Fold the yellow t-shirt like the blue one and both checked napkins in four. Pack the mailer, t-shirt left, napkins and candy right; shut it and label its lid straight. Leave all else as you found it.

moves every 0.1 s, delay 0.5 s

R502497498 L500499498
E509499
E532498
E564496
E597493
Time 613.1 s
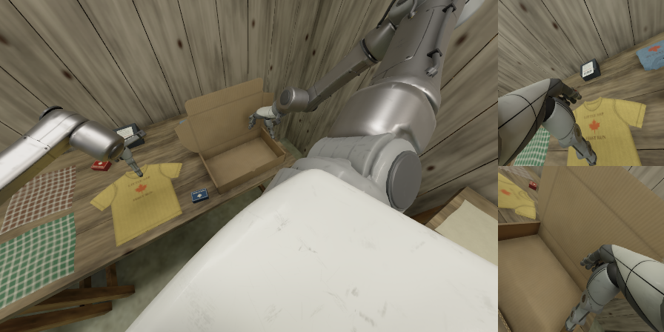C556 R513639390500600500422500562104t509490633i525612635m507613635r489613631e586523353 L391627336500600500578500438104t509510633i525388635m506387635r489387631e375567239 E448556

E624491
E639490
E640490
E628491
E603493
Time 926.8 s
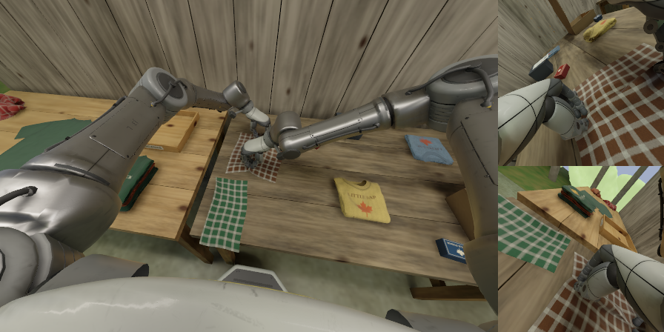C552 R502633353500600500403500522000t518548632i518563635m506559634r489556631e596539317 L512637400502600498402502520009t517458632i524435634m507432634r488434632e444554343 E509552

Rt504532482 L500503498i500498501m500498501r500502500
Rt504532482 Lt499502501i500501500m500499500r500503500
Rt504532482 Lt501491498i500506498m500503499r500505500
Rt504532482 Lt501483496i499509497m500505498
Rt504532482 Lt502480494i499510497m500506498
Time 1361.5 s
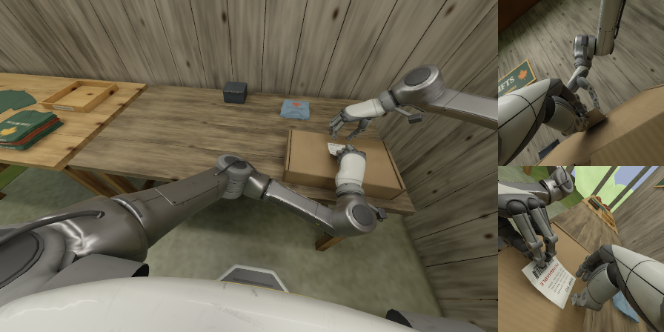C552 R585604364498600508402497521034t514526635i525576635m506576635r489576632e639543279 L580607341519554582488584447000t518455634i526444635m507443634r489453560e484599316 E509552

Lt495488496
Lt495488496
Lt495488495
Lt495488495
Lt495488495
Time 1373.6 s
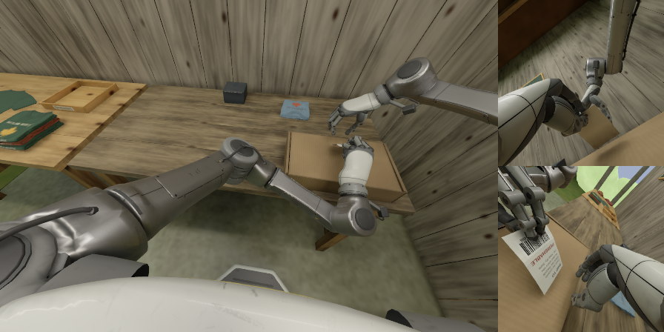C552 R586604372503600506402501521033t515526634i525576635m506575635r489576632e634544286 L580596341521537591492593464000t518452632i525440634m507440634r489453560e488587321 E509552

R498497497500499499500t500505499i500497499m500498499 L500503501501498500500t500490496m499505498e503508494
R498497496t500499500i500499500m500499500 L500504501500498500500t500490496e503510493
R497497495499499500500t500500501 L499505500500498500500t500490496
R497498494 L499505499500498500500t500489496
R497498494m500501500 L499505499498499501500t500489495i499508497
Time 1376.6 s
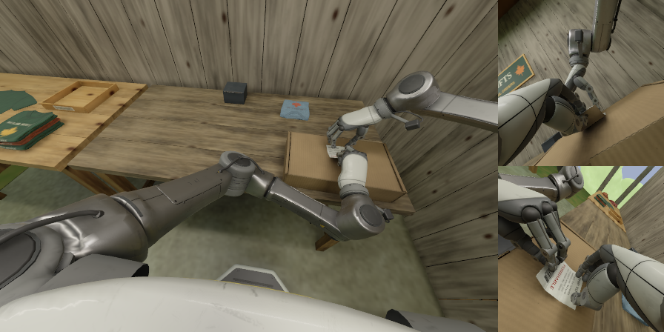C552 R583608358504600505402503519031t515527635i525574635m506575635r489575631e640542278 L579608339515560578488580441000t518452632i526440635m507441634r489453560e487596316 E509552

L497499500t501489495i498508497
Lt501489496m499505498
Lt501489496
Lt501489496
Lt501489495
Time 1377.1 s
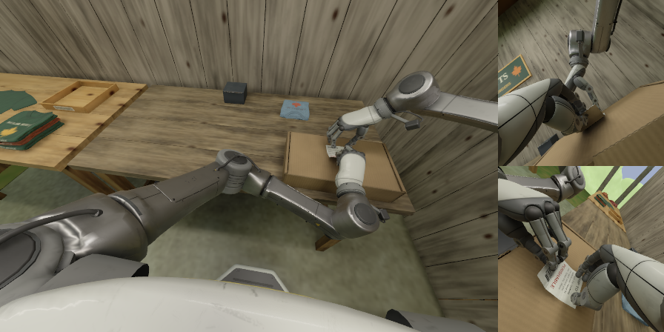C552 R583608358504600505402503519031t515527635i525574635m506575635r489575631e640542278 L578608340518560578486580441000t518452632i526440635m507441634r489453560e484596318 E509552

R499499501 Lt501489495
R500499507 Lt501489495
R500500512 Lt501489496
R500501515500501500500 Lt501489496
R500501515 Lt501489496
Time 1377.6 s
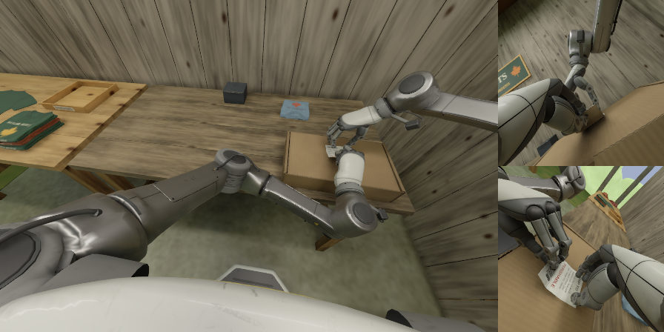C552 R583608358504600505402503519031t515527635i525574635m506575635r489575631e640542278 L578607340519560578486580442000t518452632i525440635m506441634r489453560e483595319 E509552

R500501513 Lt501489495
R500502509 Lt501489495
R500503506 Lt501489496
R500504504 Lt501489496
R500504502 Lt501489496
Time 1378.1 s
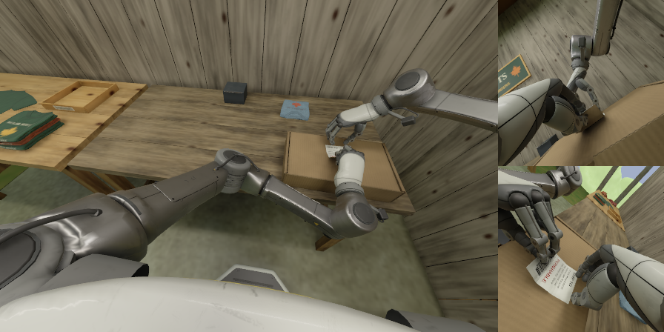C552 R584609364504600504402503520031t515527635i525574635m506575635r489575631e638544281 L578607340519560578486580441000t518452632i525440635m506441634r489453560e484595319 E509552

R499503500 Lt501489495
Lt501489495
R499499499 Lt501489495
Ri500501500 Lt501489496
Lt501489496
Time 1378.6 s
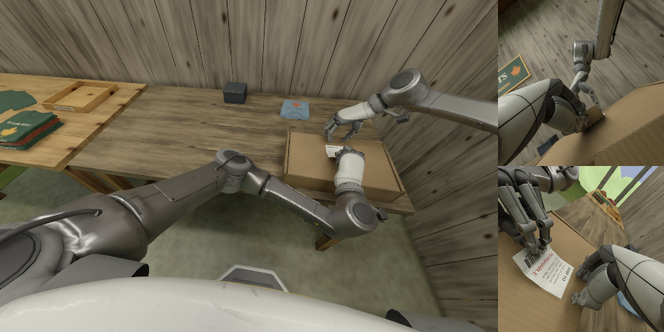C552 R584611368504600504402503520031t515527635i525574635m506575635r489575631e635546285 L578607340519560578486580441000t518452632i525440635m506441634r489453560e484595319 E509552

Lt501489496
R499501499 Lt501489496
Lt501489495
R499502499 Lt501489495
Lt501489496
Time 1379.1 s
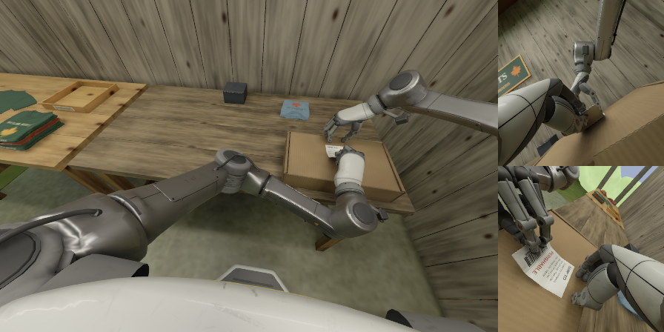C552 R584611368504600504402503520031t515527635i525574635m506575635r489575631e635546285 L578607340519560578486580442000t518452632i525440635m506441634r489453560e484595319 E509552

Ri501501501 Lt501489496
Lt501489496
Lt501489495
R499502499 Lt501489495
Ri500502500 Lt500489496
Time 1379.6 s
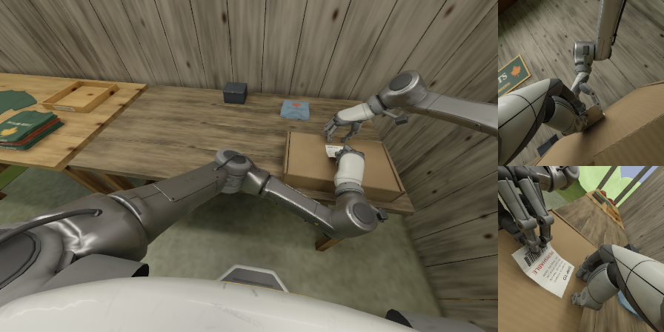C552 R584611369503600505402502520031t515527635i525574635m506575635r489575631e635547286 L578607340519560578486580442000t518452632i525440635m506441634r489453560e484595319 E509552

Lt500489496
Lt500489496
R499502499i500502501 L498499499500501499500t500489495
L497499500500502499500t500489495
L496499500500502500500t500489496
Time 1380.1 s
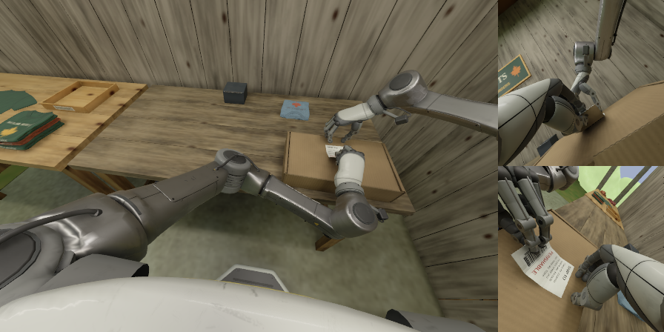C552 R584611369503600505402502520031t515527635i525574635m506575635r489575631e635547286 L578607340519560578486580442000t518452632i525440635m506441634r489453560e484596319 E509552

Ri500503501 L497499500500502500500t500489496
L497499500500502500500t500489495
L497499500500502500500t500489495
L498499499500502500500t500489495
Lt500489495
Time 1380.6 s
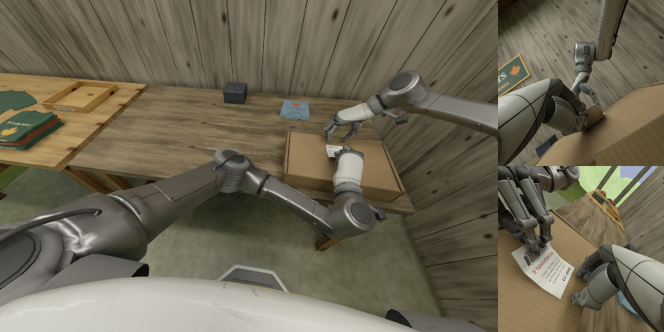C552 R584611369503600504402502520031t515527635i525574635m506575635r489575631e635547286 L578607340520560577485580442000t518452632i525440635m506441634r489453560e483596319 E509552

L499499500t500489495
Ri500504501 Lt500489495
Lt500488495
Ri500504500 Lt500488496
Lt500488496
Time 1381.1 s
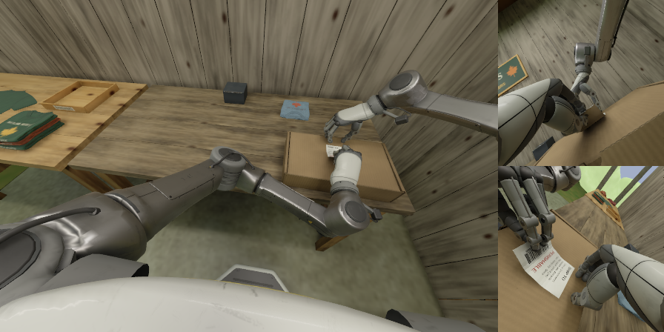C552 R585611369503600504402502520031t515527635i525574636m506575635r489575631e635547286 L577607340523560576483580442000t518452632i525440635m506441634r489453560e480595321 E509552

L499500499500499500500t500488495
L500499499t500489495m500505497
Ri500504501 L501499499500499500500t500489495
L500499499500499500500t500489495
Lt500489496
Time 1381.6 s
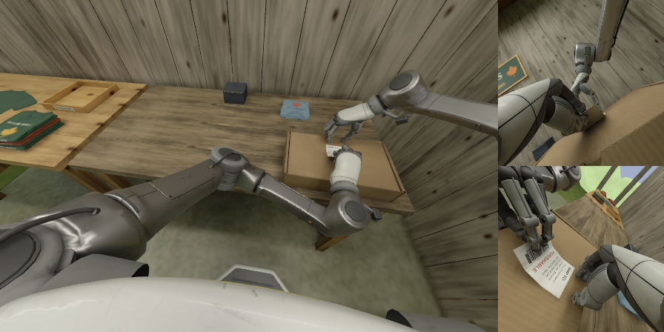C552 R585611369503600504402502520031t515527635i525574635m506575635r489575631e635547286 L577607340523560576483580442000t518453632i525440635m506441634r489453560e480595321 E509552

Lt500489496
Lt500488496
Ri501504502 Lt500488495
R499499499500500500500 Lt500489495m500505498
R499498499 Lt500489495
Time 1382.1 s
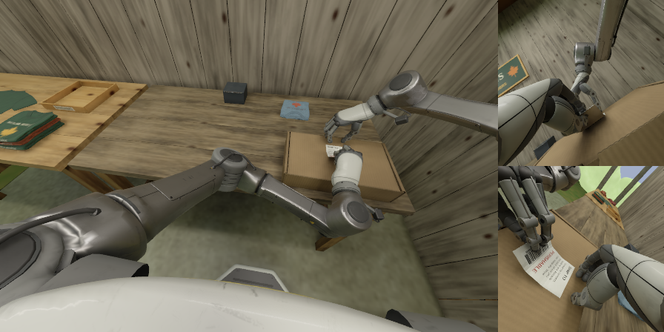C552 R585611369503600504402502520032t515527635i525575635m506575635r489575631e635547286 L577607340521560577484580442000t518453632i525440635m507441634r489453560e481596320 E509552

R498498498499500500500 Lt500489495
R498496496499500501500 Lt500488496
R497495492i500501500 Lt500488496
R496496486i499497499 Lt500488496
R495498483 Lt500489495
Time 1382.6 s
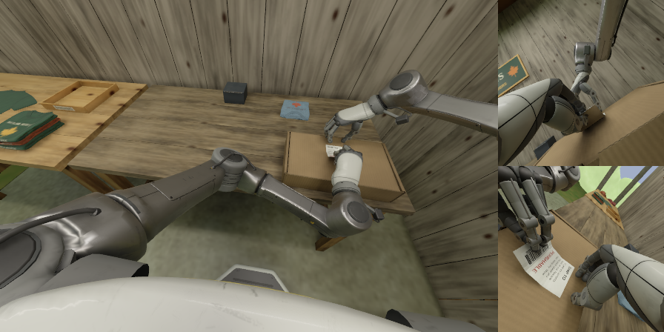C552 R585611369503600504402502520032t515527635i525576636m506575635r489575631e635547285 L577607340522560577484580442000t518452632i525440635m507441634r489453560e481596320 E509552

R495499482 Lt500489495
R496500484499500501500 Lt500489495
R496501489 Lt500489495
R498503493 Lt500489495
R498504496 Lt500489495
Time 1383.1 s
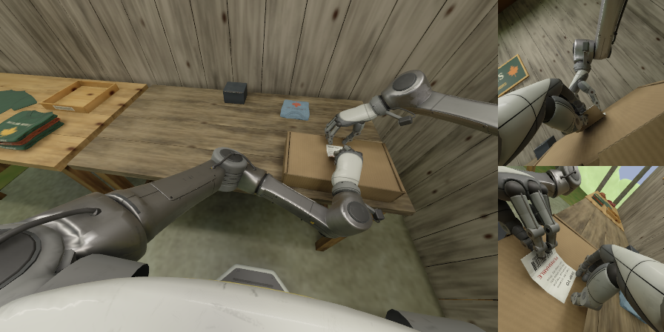C552 R584610364502600503402501520033t515527635i525576636m506575635r489575631e637546283 L577607340522560577484580442000t518452633i525440635m507441635r489453560e481596320 E509552

Lt501488495
R499501499 Lt501488495
R499501499t500500499 Lt501488495
Ri500499499 Lt501488495
Lt501488495
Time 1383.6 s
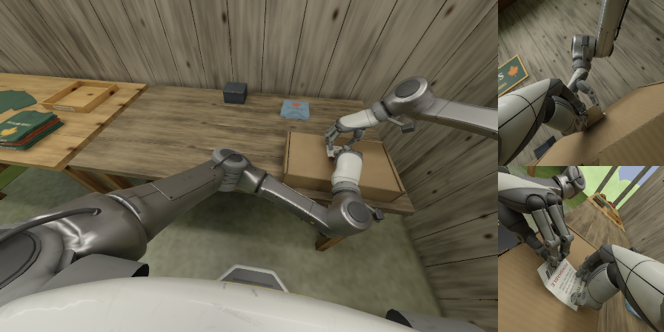C552 R582611358501600503402500520032t515527635i525575636m506575635r489575631e639545279 L577607340522560577484580442000t518452632i525440635m507441634r489453560e481595320 E509552

R499502499 Lt501488495
R499504499 Lt501488495
R499505499t500505500i500498500m500498500 Lt501488495
R499506499t501511498i500495499m500497499 Lt501488495
R500507499t501516497i499492499m500496499 Lt501488495
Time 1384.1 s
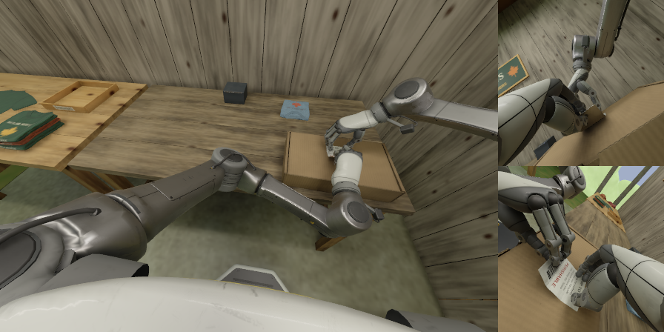C552 R582612358501600503402500520032t515527634i525575635m506575635r489575631e639545279 L577607340522560577484580442000t518452632i525440635m507441634r489453560e481596320 E509552

R499507499500500500500t501513497i499495499 Lt501488495
Rt500507499i500499500m501500500 Lt501488495
R500506499t499497501i500503501m500502501 Lt501488495
Rt498494501i501504501m500503501 Lt501488495
R500507499t498493502i501505502 Lt501488495
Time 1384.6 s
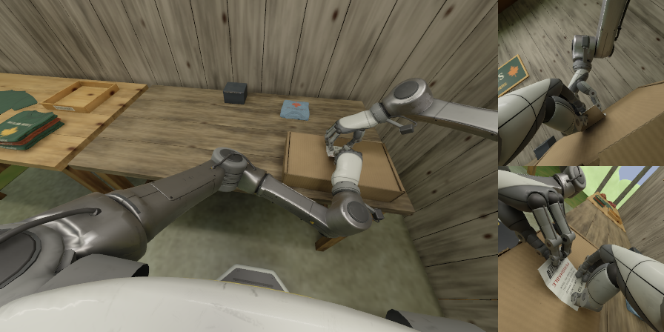C552 R582612359501600503402501520028t515528634i525571634m506573635r489575631e639546279 L577607340521560577484580442000t518452632i525440635m507441634r489453560e481596320 E509552

Rt498492502i501506502m500504501 Lt501488495
Rt498492502 Lt501488495
Lt501488495m499506497
Rt498491502 Lt501488495
Ri501507502 Lt501488495
